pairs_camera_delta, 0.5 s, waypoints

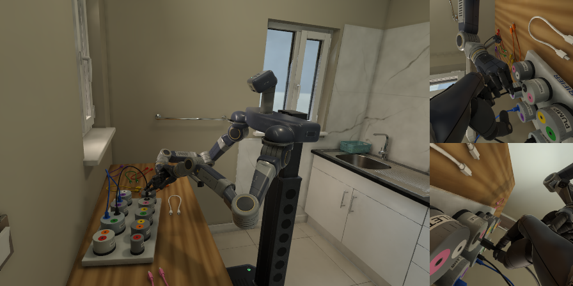R -327 227 1170, -64 49 -59, 77 33 -55, 0, tips 16 37 125, 17 51 125, 6 45 63, -10 43 56, -22 42 51. L -261 197 1109, -79 61 2, 19 27 -95, 16, tips 17 -25 106, 17 -69 107, 6 -44 74, -10 -40 66, -22 -39 59. Base. Camera 1504, 6 -96 -26

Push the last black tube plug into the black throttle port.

R: position x=-1 y=+10 z=+4 rotation rx=-1.3 ry=-0.2 rz=+0.8 grip=+1 thumb thumb_x=+1 thumb_y=+16 thumb_z=-5 index index_x=+3 index_y=-15 index_z=-6 middle middle_x=+0 middle_y=+0 middle_z=+0 ring ring_x=+0 ring_y=+0 ring_z=+0 little little_x=+0 little_y=+0 little_z=+0 | L: position x=+0 y=+0 z=+0 grip=+1 thumb thumb_x=+0 thumb_y=+1 thumb_z=+0 index index_x=+0 index_y=+0 index_z=+0 middle middle_x=+0 middle_y=+0 middle_z=+0 ring ring_x=+0 ring_y=+0 ring_z=-1 little little_x=+1 little_y=+0 little_z=+0 | base forward=+0 left=+0 turn_left=+0.0
